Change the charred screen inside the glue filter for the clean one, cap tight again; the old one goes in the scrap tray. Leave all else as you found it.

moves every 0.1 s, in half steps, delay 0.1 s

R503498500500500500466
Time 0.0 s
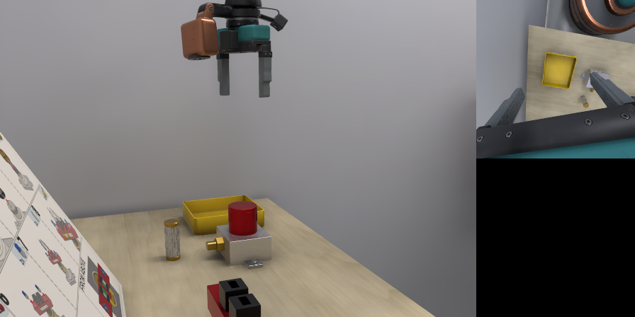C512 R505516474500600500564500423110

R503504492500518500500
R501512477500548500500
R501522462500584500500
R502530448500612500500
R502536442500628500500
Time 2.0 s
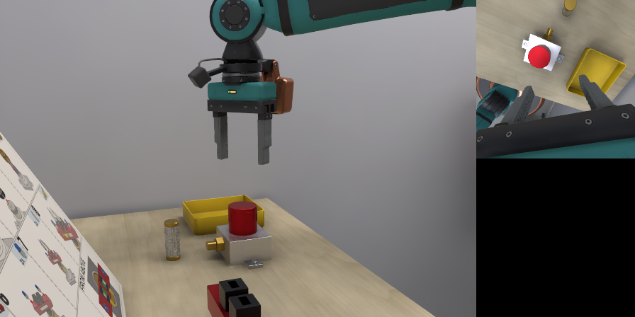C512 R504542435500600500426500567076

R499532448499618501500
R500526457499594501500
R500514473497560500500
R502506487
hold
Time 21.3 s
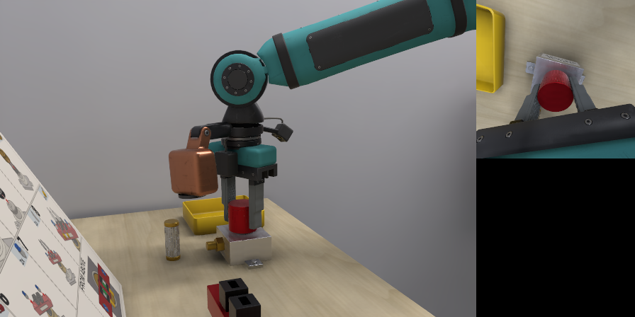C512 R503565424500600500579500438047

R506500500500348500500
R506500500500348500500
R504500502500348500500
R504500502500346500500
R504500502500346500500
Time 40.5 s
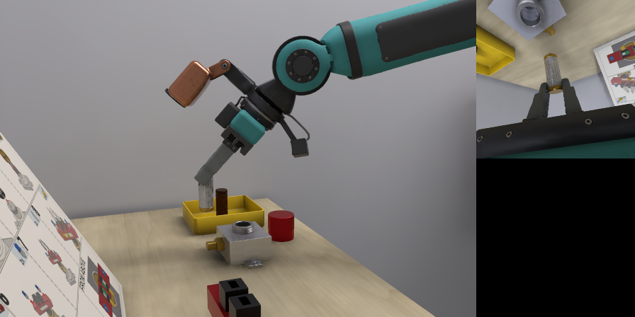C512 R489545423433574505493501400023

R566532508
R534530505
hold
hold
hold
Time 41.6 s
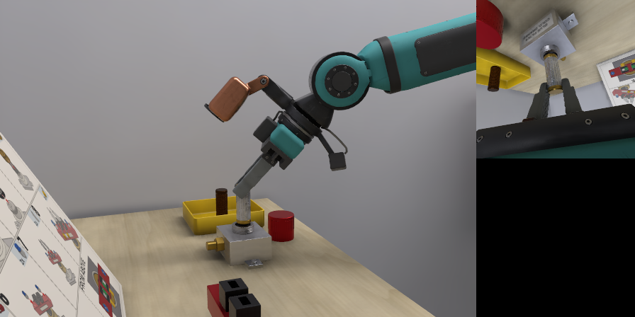C512 R502552424434575506491500400023

R501534501
R503540500
R503542500
R503536500
R501530501
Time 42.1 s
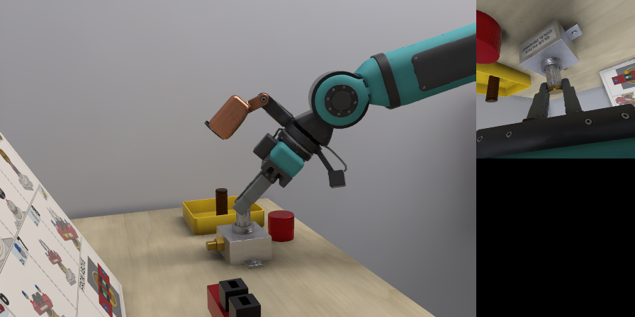C512 R502559424434575506491500400023

hold
R501508501
hold
hold
R501500501500500500528
hold
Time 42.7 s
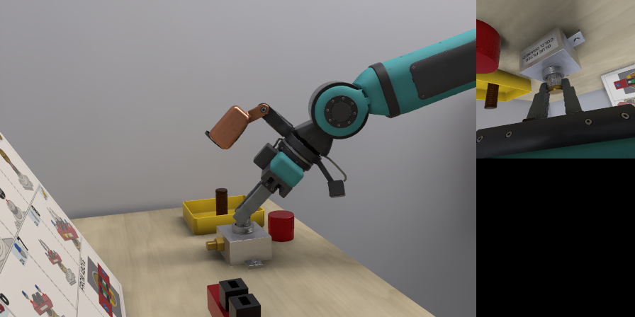C512 R502562424434575506491500400023

hold
hold
R508484500500500497500
R517462498500500492500
R528444504500502482500
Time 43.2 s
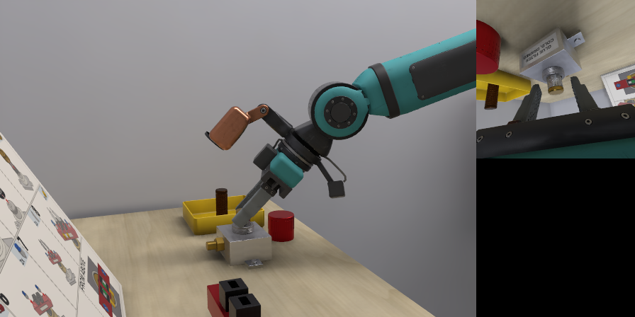C512 R502562424434575506491500400051

R540438515497504470500
R545452529495508461522
R547474541494512457500
R545494551493514456500
R544508555493514456500
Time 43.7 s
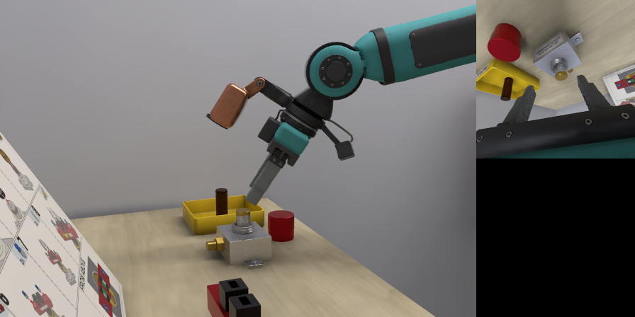C512 R508553427449586506488500401073

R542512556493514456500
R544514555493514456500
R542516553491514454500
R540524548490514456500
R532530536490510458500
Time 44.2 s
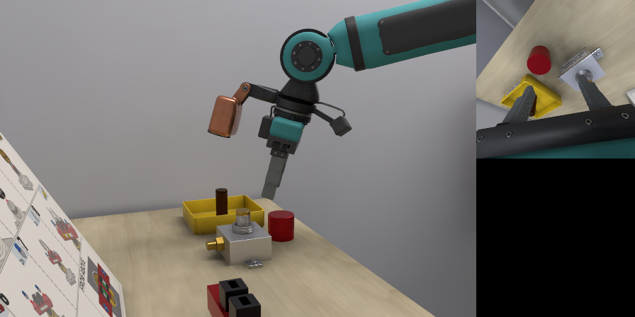C512 R517555438477597505479500402073

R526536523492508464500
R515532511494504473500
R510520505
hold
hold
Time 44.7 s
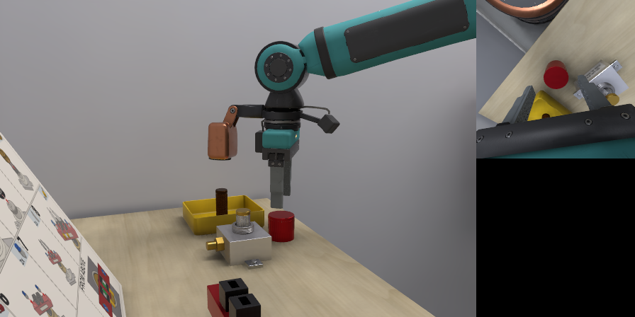C512 R521561442499600500474500403073

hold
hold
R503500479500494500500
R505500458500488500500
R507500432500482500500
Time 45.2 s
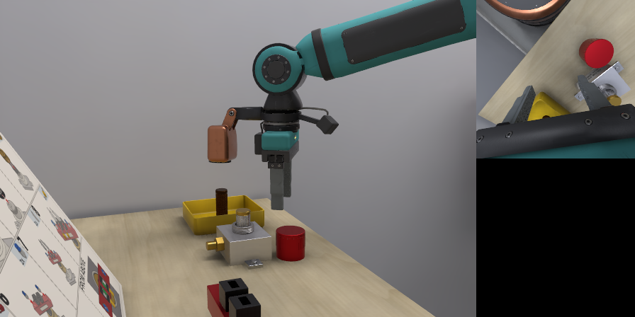C512 R521562442500600500474500403073

R507498421500480500500
R509500423499480501500
R508500434499484501500
R507500456
R504498478500494500500
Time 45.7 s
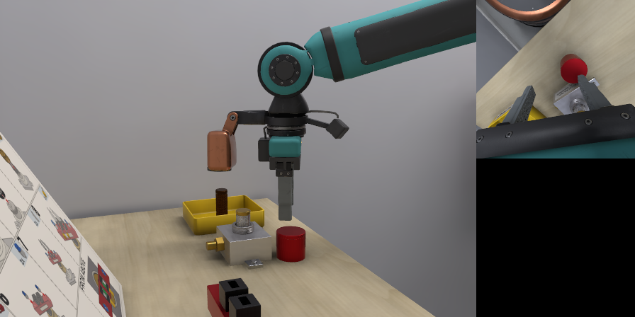C512 R522562428500600501486501401073

hold
hold
hold
R502498482499496501500
R505498466499492501500
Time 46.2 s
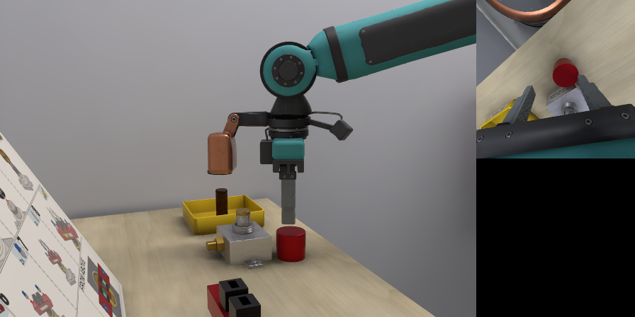C512 R522562426500600501489501401073

R505498463500490500500
hold
hold
hold
hold
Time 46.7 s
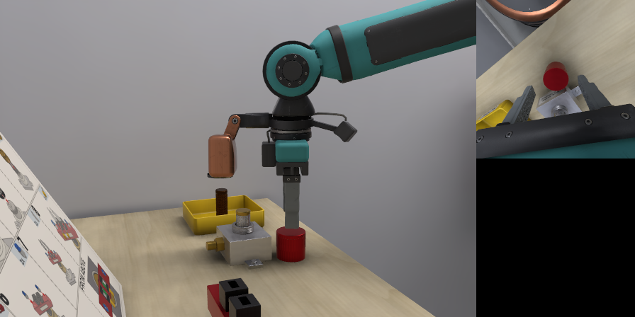C512 R523562421500600501494501400073

R501526501499500501494
R501554501499500501490
R503574500
R503572500
R503548500
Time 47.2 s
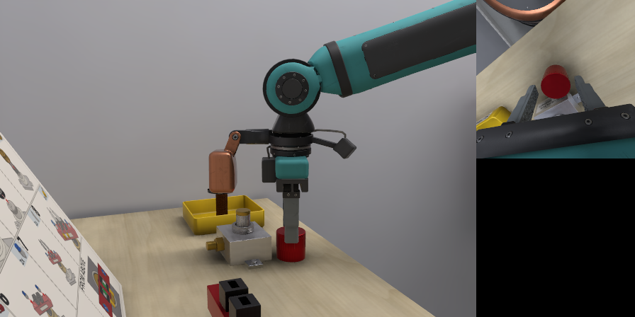C512 R523570421500600500494500400063

R503526500
hold
R503500500500500500460
R501498501500500500460
R501498501500500500460
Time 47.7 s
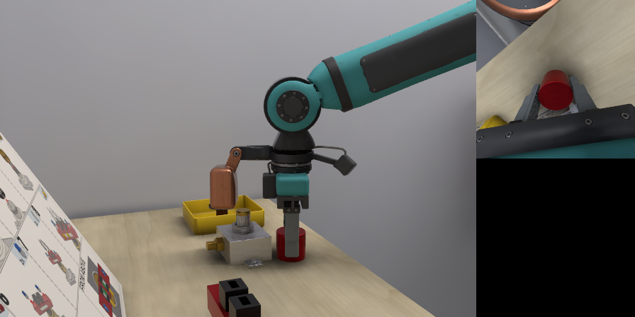C512 R523575421500600500494500400047

R501498501500500500490
R503498500500500500490
R503498500500500500490
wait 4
R500490500
R500478500500494500500
R500450500500464500500
R503422500500428500500
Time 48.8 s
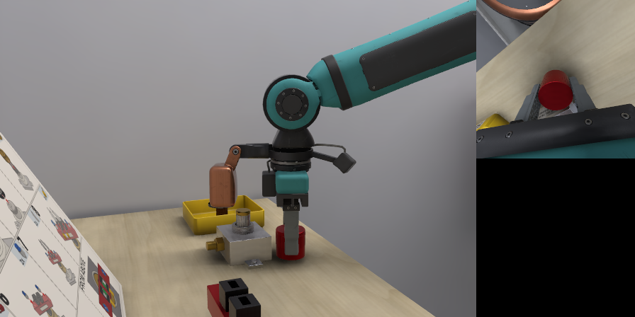C512 R523573421500600500495500400047

R501398501500392500500
R499390501500370500500
R487402504500360500500
R476422506500356500500
R464448508500354500500
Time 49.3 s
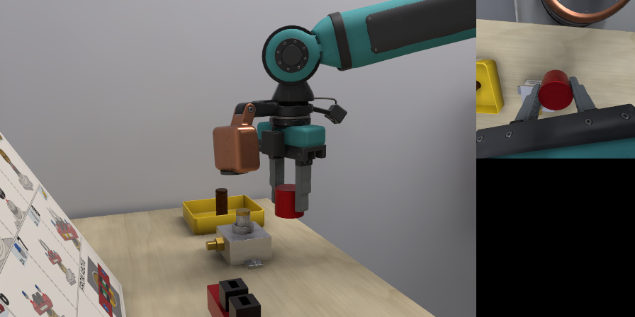C512 R522555421500600501565501424047

R457466509499354499500
R450480510500352500500
R446490511500354500500
R444496512500354500500
R444502512500354500500
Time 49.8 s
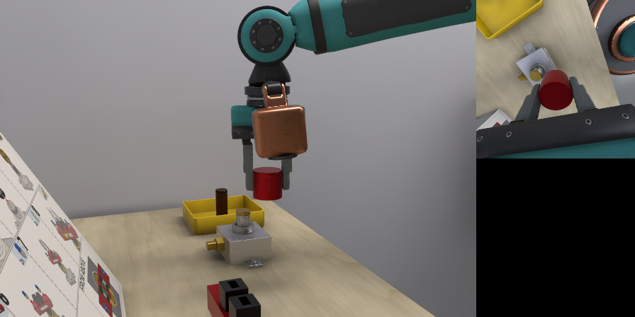C512 R512550423499600500599501514047

R451514511500356500500
R460530509500362500500
R476544506501382501500
R489550502501406501500
R497540500501440501500
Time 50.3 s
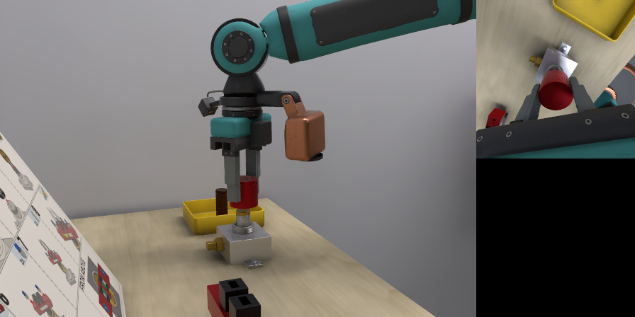C512 R504555424500600499548501587047

R501520499500468500500
hold
hold
hold
R503498500
R503504500
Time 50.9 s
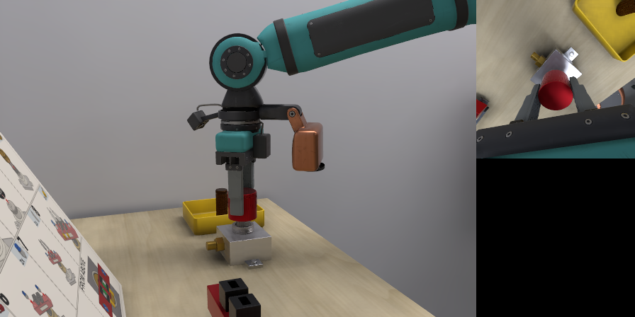C512 R503559424500600499530500595047

R503512500
R503520500
R503520500
R503520500
R503518500
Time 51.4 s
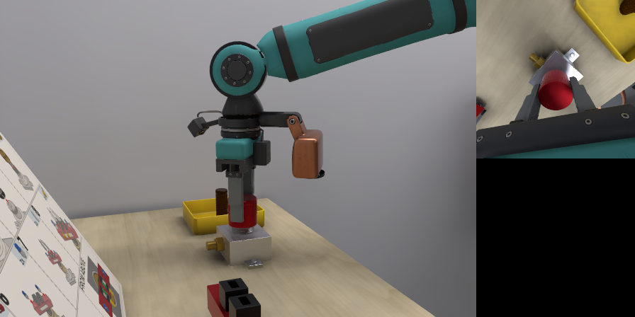C512 R503562424500600499530500595047

R501514499500524500500
R503508500501568501500
R503506500500612500500
R503506500500640500500
R503506500500650500500
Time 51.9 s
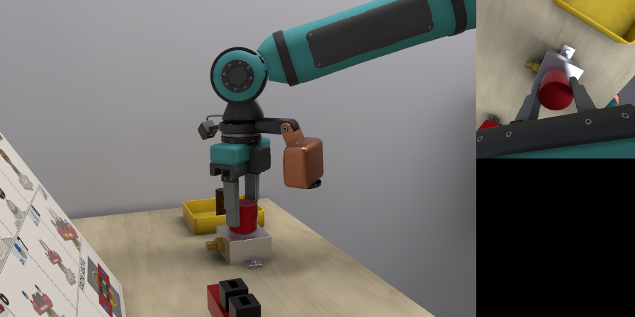C512 R503564424500600500562500578047

R503506500500654500500
R503506500500654500500
R503506500500654500500
R503506500500654500500
R503506500500654500500
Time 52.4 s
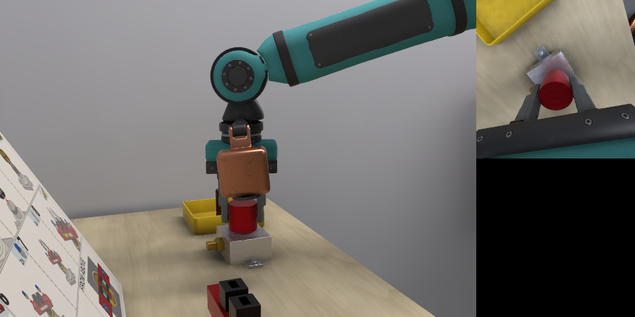C512 R503564424500600500599500487047

R503506500500654500500
R503506500500654500500
R503504500500654500500
R503504500500654500500
R503504500500654500500
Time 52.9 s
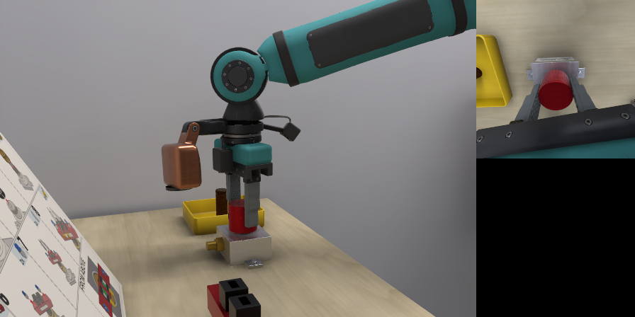C512 R503564424500600500539500408047

R503504500500654500500
R503504500500654500500
R503504500500654500500
R501504501500654500500
R501504501500654500500
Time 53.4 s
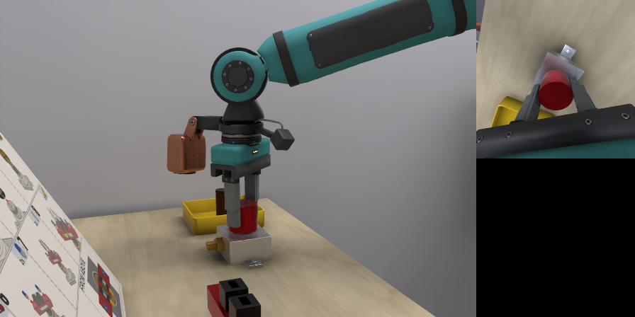C512 R503564424500600500440500420047

R501504501500656500500
R501504501500656500500
R503504500500654500500
R503504500500654500500
R503504500500654500500
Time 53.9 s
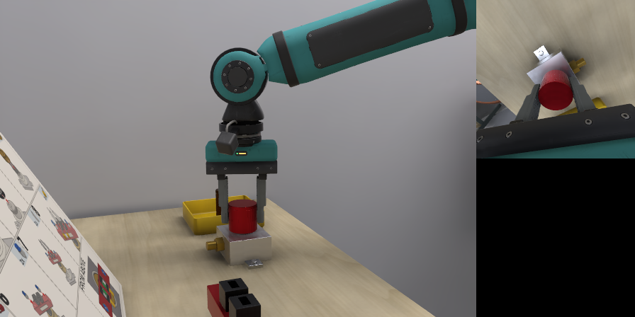C512 R503564424500600500401500512047

R503504500500654500500
R503504500500654500500
R503504500500654500500
R503504500500630500500
R503504500500586500500
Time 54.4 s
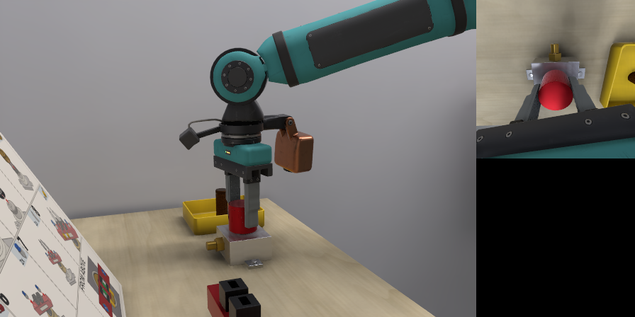C512 R503564424500600500460500592047

hold
hold
hold
hold
R503504500500500500513
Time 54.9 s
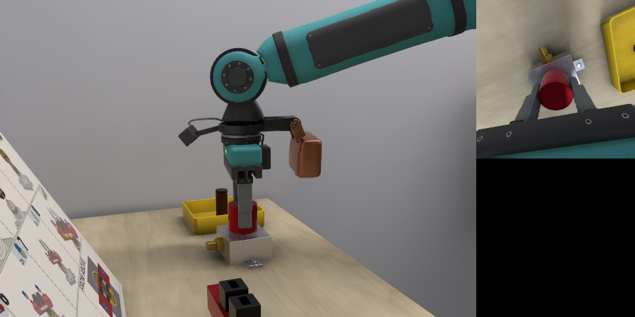C512 R503564424500600500486500599047

hold
hold
hold
R503496500500492500500
R503496500500454500500
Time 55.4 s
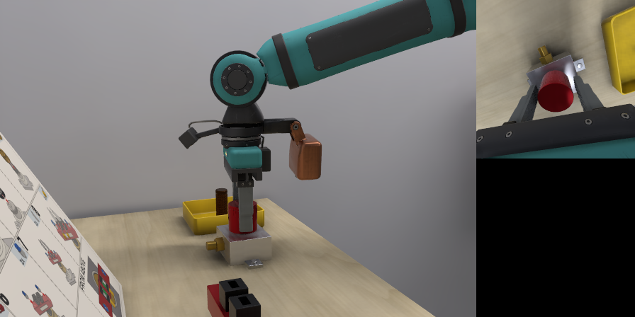C512 R503565424500600500486500599060

R503496500500410500500
R503498500499372501500
R503498500499354501500
R503498500500348500500
R501496499501348501500
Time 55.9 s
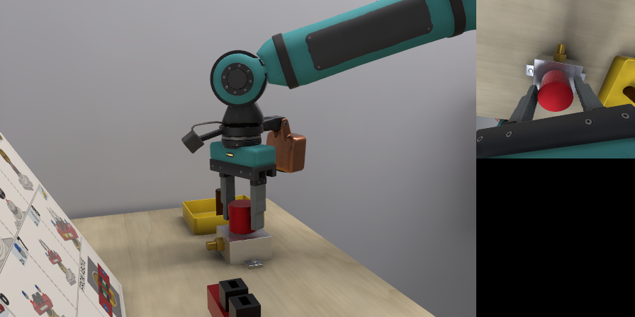C512 R503565424500600499428501569060

R501496499501348501500
R501498499500348500500
R503498500500346500500
R503498500500346500500
R503498500499346501500
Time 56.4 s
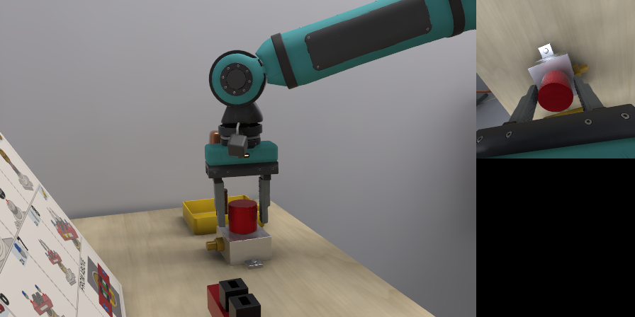C512 R503565424501600500404501472060

R503498500499348501500
R503498500499348501500
R501496501499348501500
R503496500499348501500
R503496500499348501500
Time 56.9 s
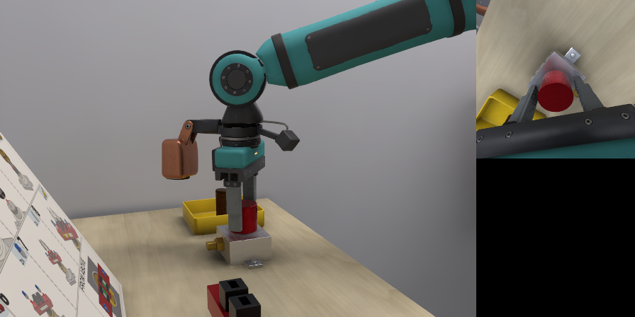C512 R503565424501600500476500403060

R503498500500348500500
R503498500500348500500
R501498501500348500500
R503498500499348501500
R503498500499346501500
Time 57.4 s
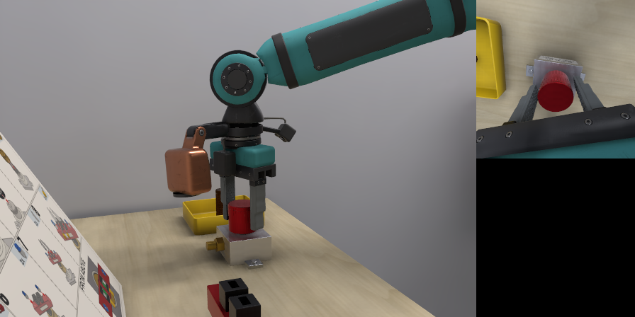C512 R503565424500600501572500430060

R503498500500346500500
R501498499500346500500
R501498499500348500500
R501496499500348500500
R503496500500348500500
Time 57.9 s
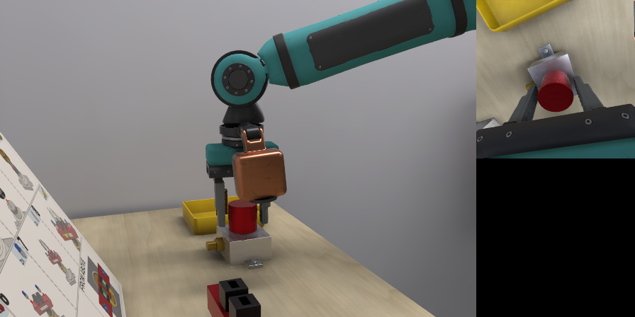C512 R503565424500600500596500527060

R503496500500348500500
R503498500500356500500
R503498500500394500500
R503498500501438499500
hold
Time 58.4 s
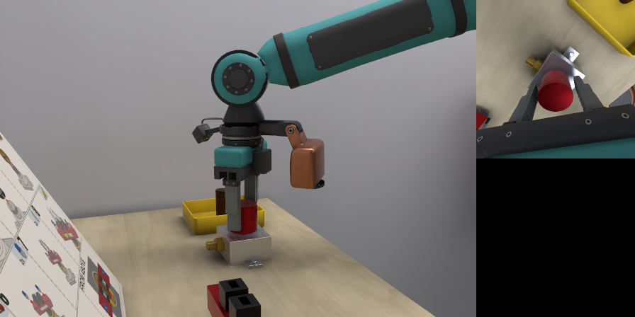C512 R503565424500600499536501593060

R500498500501494499460
R500498500500500500460
R501498499500502500460
R501498501500502500490
R501498501500508500490
R501498501500546500490
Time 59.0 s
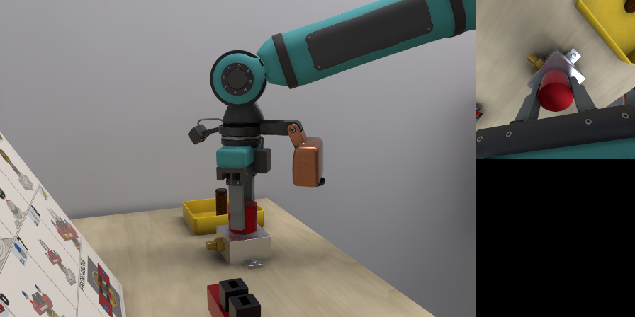C512 R503565424500600500530500595047

R501498501500592500500
R501498501500630500500
R501498501500648500500
R501498501500652500500
R501498501500654500500
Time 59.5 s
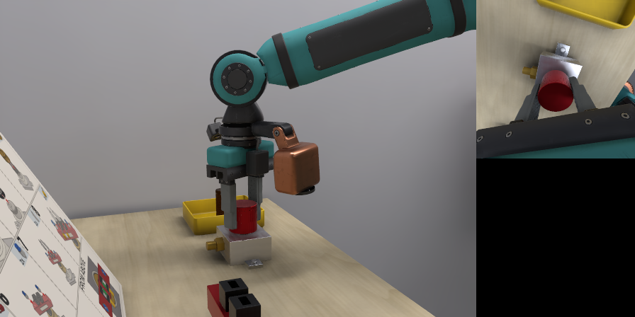C512 R503565424500600500577500564047

R501498501500654500500
R503498500500654500500
R503498500500654500500
R503498500500654500500
R503496500500654500500
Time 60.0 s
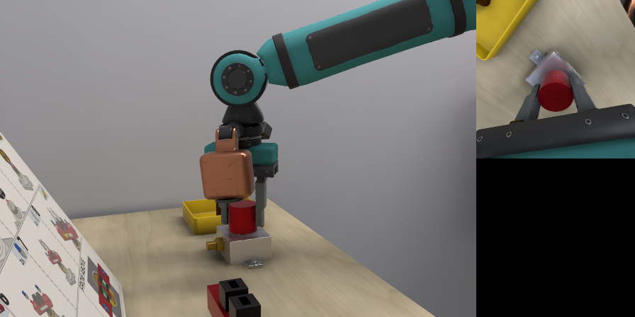C512 R503565424500600500594500466047

R503496500500652500500
R503496500500652500500
R503496500500652500500
R503496500500654500500
R503496500500654500500
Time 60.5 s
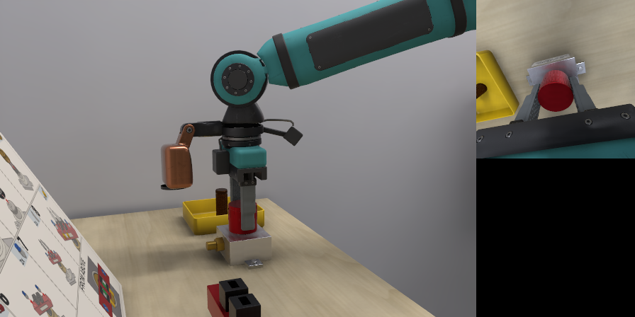C512 R503565424500600500518500402047

R503496500500654500500
R503496500500652500500
R503496500500652500500
R503496500500652500500
R503496500499652499500
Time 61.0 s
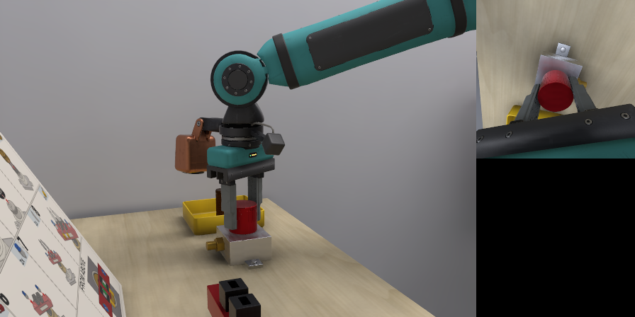C512 R503565424500600500424500435047

R503496500499654499500
R503496500500654500500
R503496500500654500500
R503496500500652500500
R503496500500652500500
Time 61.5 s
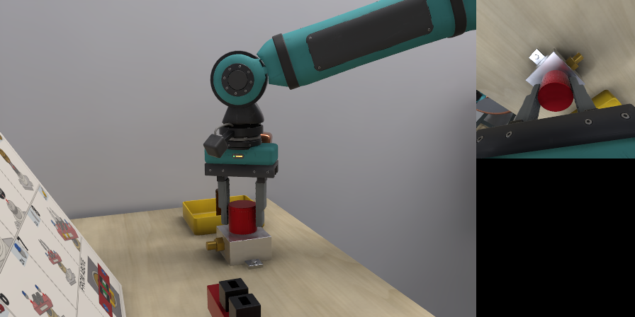C512 R503565424500600500406500533047

R503496500500652500500
R503496500500646500500
R503496500500606500500
R503496500500562500500
hold
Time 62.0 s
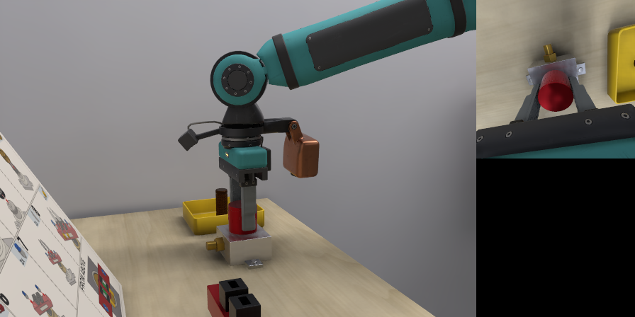C512 R503565424500600500476500597047

hold
hold
hold
R503494500500500500513
hold
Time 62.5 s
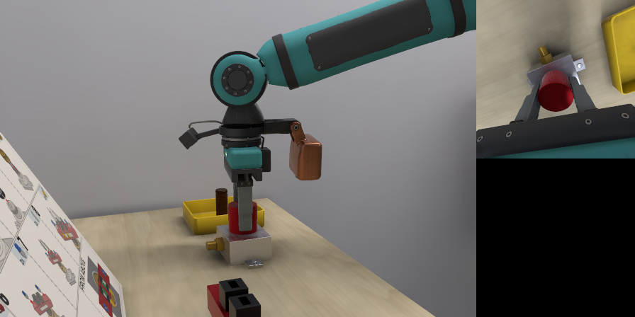C512 R503565424500600500487500599047

hold
hold
R500498500500474500500
R500498500500430500500
R501498499499388501500
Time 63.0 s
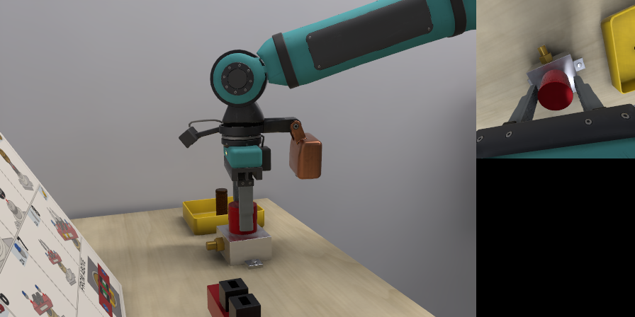C512 R503565424500600500485500599060

R503498500499360501500
R503498500500350500500
R503498500501348501500
R503498500501348501500
R503498500500348500500
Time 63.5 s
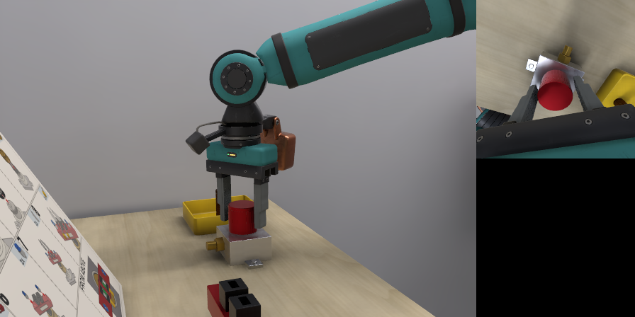C512 R503565424501600500415501552060

R503498500500348500500
R503498500500346500500
R503498500499346501500
R503496500499348501500
R503496500499348501500
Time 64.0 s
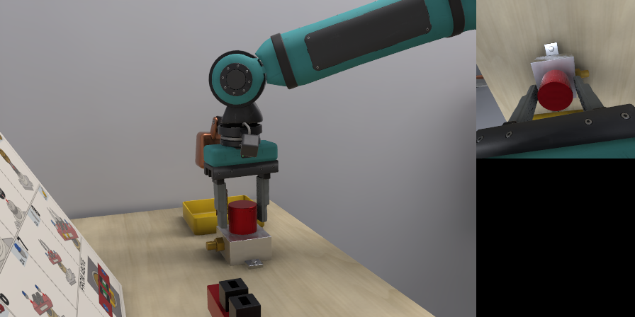C512 R503565424501600500412501452060

R503498500499348501500
R503498500499348501500
R503498500499348501500
R501498499501348501500
R501498499501348501500
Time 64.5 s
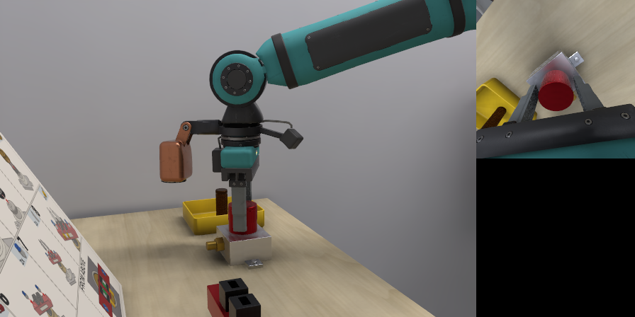C512 R503565424501600500496500400060

R503498500500346500500
R503496500500346500500
R503496500499346499500
R503496500500348500500
R503498500499348499500
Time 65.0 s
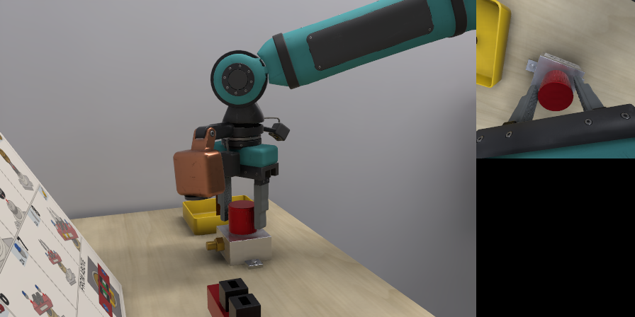C512 R503565424500600501585501447060

R501498501500348500500
R501498501500348500500
R501498499500348500500
R501498499500348500500
R501498499500348500500
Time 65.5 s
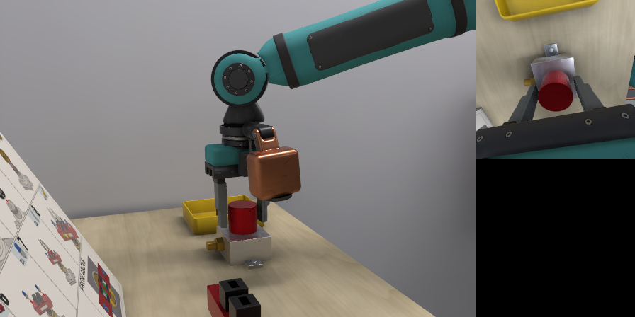C512 R503565424499600500589500546060

R503498500500372500500
R503496500500416500500
hold
hold
R503498500501498499460
